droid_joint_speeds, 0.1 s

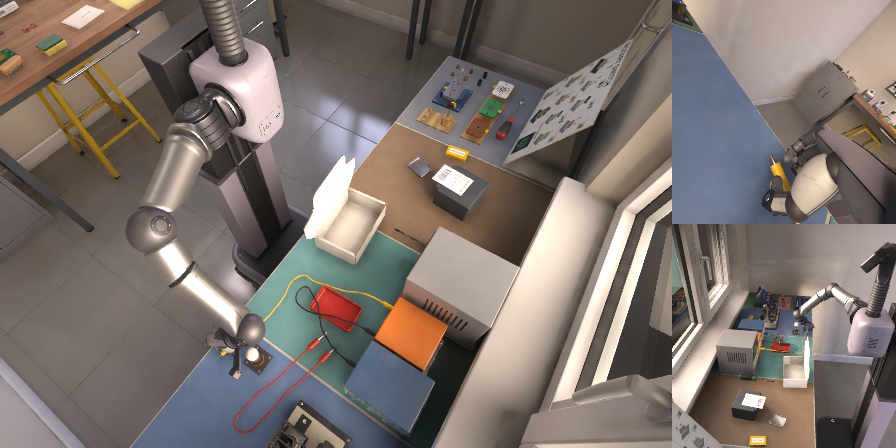R joints 104 69 27 80 91 78 -4, 307 -510 2, 4 -16 -99, -96 -27 1, 12, tips 14 22 90, 14 57 91, 5 37 62, -8 34 55. Torso joints 807. Base. Camera 705 -504 1003, -32 40 -86, 83 56 -4

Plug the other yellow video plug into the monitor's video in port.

[-0.11, -0.10, -0.04, 0.36, -0.57, 0.04, 0.95, 0.85, 0.000, 0.000, 0.000, 0.000, 0.000, 0.000, 0.000, 0.000, 0.000, 0.000, 0.000, 0.000, 0.001, 0.000, 0.000, 0.00]
